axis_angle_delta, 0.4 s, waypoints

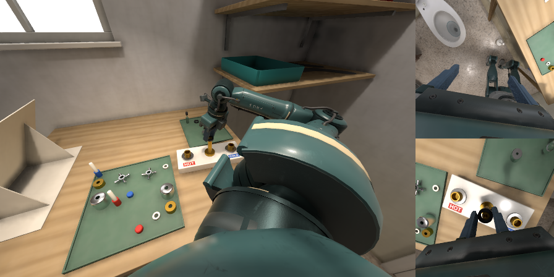R 297 -485 954, 26 -5 -97, -19 -98 0, 33. L 307 281 1163, 0 0 -100, 0 -100 0, 110. Base. Head -61 38. Camera 72 -75 1305, 39 -69 -61, -87 -49 0

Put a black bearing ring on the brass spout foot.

right position: 0.0 0.0 -0.8; gripper: 0.0
base: 0.0 0.0 0.0
